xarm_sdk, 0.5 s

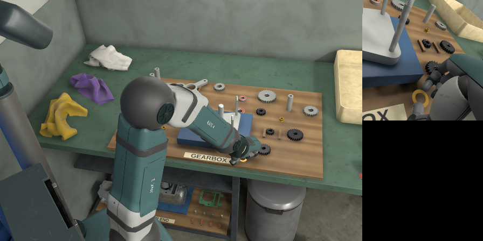R 492 129 15, -1 20 -98, 100 -4 -1, 13, tips 18 26 106, 17 65 108, 6 44 71. Base. Camera -69 -478 930, 37 64 -67, 83 -55 -7
arm.set_servo_cartesian([491.7, 129.1, 14.6, -179.2, -11.8, 87.8])
arm.set_gripper_position(115)
arm.move_thumb(17.5, 26.3, 106.5)
arm.move_index(17.5, 64.8, 107.8)
arm.move_middle(6.5, 43.6, 70.5)
base.move(0.0, 0.0, 0.0)

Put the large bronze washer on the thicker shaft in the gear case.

arm.set_servo_cartesian([496.2, 142.6, 75.5, -179.2, -11.8, 89.3])
arm.set_gripper_position(96)
arm.move_thumb(16.5, 26.3, 105.4)
arm.move_index(17.5, 61.7, 106.7)
arm.move_middle(6.5, 43.6, 67.5)
